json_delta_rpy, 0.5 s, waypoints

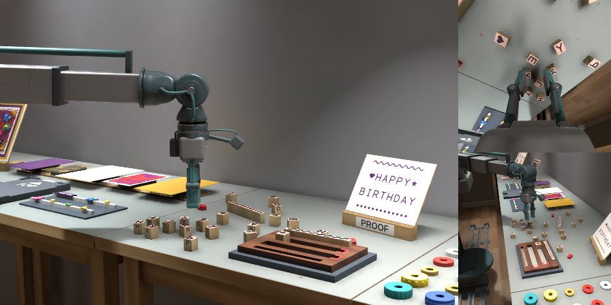R 498 -592 71, 0 0 -100, -80 -60 0, 33. Base. Camera -551 -1499 381, 78 61 -15, 61 -79 0

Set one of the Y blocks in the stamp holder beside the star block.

{"arm": {"position": {"x": 1.1, "y": 31.2, "z": -12.0}, "rotation": {"roll": 0.1, "pitch": -0.4, "yaw": 5.5}}}
